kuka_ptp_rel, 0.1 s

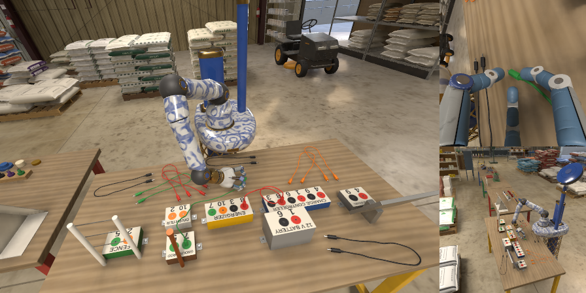R joints 39 61 25 108 15 56 31, 368 46 43, -37 71 -60, 27 -53 -80, 27, tips 0 -22 146, 18 11 147, -19 11 147. Torso joints 581. Base. Camera 997 -111 714, -80 9 -60, 15 99 -6

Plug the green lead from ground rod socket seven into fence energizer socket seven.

PTP_REL {A1 -2.08, A2 0.14, A3 -0.35, A4 -1.06, A5 -1.75, A6 0.95, A7 -0.03}
GRIP(27.7)
